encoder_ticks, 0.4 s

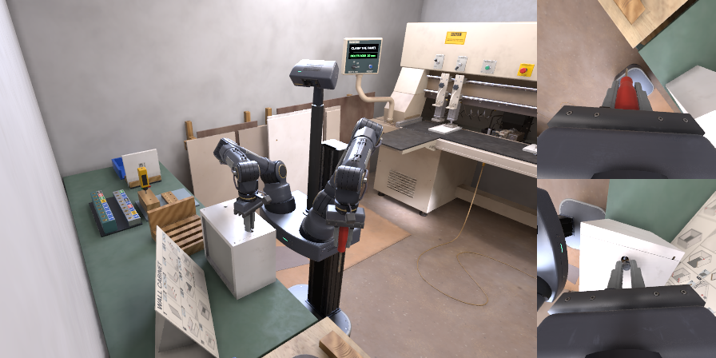R joints -22 61 59 66 -55 96 -34, 414 150 269, 0 0 -100, 94 33 0, 13. L joints 20 -11 -13 98 -19 82 13, 261 461 322, 0 0 -100, 71 -71 0, 27. Torso joints 577. Base. Camera 921 1025 946, -51 -75 -43, -83 56 -1
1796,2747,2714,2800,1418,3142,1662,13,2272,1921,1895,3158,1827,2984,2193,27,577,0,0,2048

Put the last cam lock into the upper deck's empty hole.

1792,2747,2713,2792,1422,3147,1658,0,2271,1921,1896,3157,1827,2986,2193,0,577,0,0,2048
